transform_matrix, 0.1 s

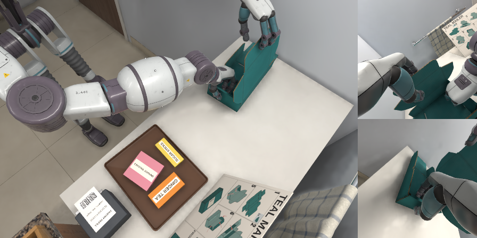R 779 229 44, 25 -6 -97, 28 96 1, 16, tips 16 38 151, 29 72 151, 6 77 151. L 807 336 258, 27 -7 -96, -92 27 -27, 50, tips 21 -23 153, 30 -93 154, 6 -94 154. Base. Camera 914 -289 820, -25 37 -89, 83 55 0
right matrix: -0.927 0.282 0.248 0.779 0.275 0.959 -0.062 0.229 -0.256 0.010 -0.967 0.044; gripper: 0.016; thumb: 0.016 0.038 0.151; index: 0.029 0.072 0.151; middle: 0.006 0.077 0.151
left matrix: -0.281 -0.922 0.266 0.807 -0.960 0.272 -0.070 0.336 -0.008 -0.275 -0.961 0.258; gripper: 0.050; thumb: 0.021 -0.023 0.153; index: 0.030 -0.093 0.154; middle: 0.006 -0.094 0.154
base: 0.000 0.000 0.000

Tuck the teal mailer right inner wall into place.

right matrix: -0.929 0.264 0.258 0.778 0.271 0.963 -0.009 0.232 -0.251 0.062 -0.966 0.039; gripper: 0.001; thumb: 0.025 0.068 0.140; index: 0.029 0.062 0.148; middle: 0.006 0.075 0.151
left matrix: -0.281 -0.922 0.265 0.808 -0.960 0.272 -0.072 0.338 -0.006 -0.274 -0.962 0.257; thumb: 0.022 -0.023 0.153; index: 0.030 -0.091 0.154
